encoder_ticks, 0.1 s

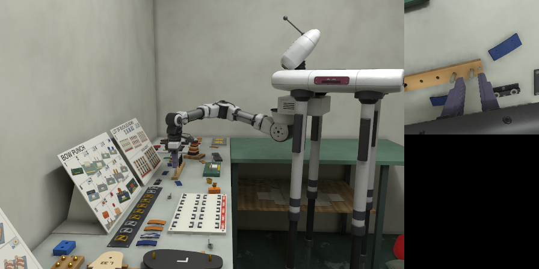R joints 5 104 -94 91 -76 86 57, 656 357 73, 0 0 -100, -47 88 0, 22. Torso joints 548. Base. Camera -299 1601 516, 53 -83 -18, -84 -54 -1
2110,3231,981,3088,1185,3028,2698,22,548,0,0,2048

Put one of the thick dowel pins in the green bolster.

2107,3212,960,3094,1163,3004,2704,22,548,0,0,2048
